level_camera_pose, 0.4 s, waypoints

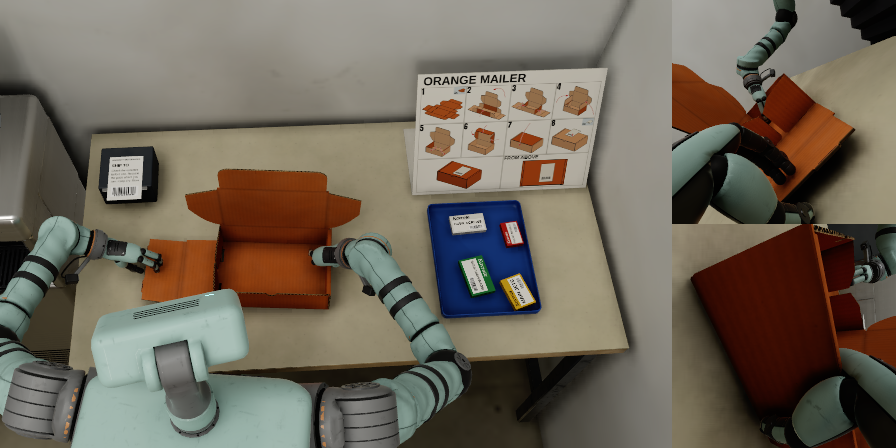R 22 1553 745, 7 88 47, -100 6 4, 8, tips 13 29 104, 17 49 105, 4 49 105. L -375 1551 709, 38 93 0, -93 38 1, 28, tips 13 -19 104, 18 -59 105, 4 -60 105. Base. Camera 1572, 2 88 47, 100 -3 0
R505888436507588547400506504008t500500500i500500500m500500500 L406888427538593500407538501028t500500500i500500500m500500500 B500500500

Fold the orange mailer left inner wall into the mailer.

R506890436507587548400506503000t500504499i500499499m500500499 L407889427538593500407538501028i499501500m500500499
